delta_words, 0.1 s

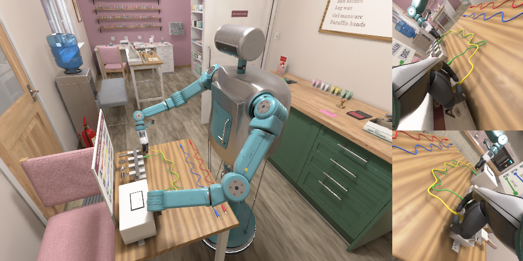R -314 775 936, -3 100 -1, 30 0 -95, 5, tips 18 33 105, 19 61 107, 7 45 64. L -169 773 523, -5 100 -2, 35 0 -94, 5, tips 18 -33 105, 18 -62 107, 6 -45 64. Base. Camera 1640, 0 55 83, 100 0 0

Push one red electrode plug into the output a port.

R right 17 up 16 away 8 cw 7 open 2t500498501i499501500m500500506 L right 18 up 16 away 3 ccw 7 open 2t500502500i500498501m500500506 B500500500
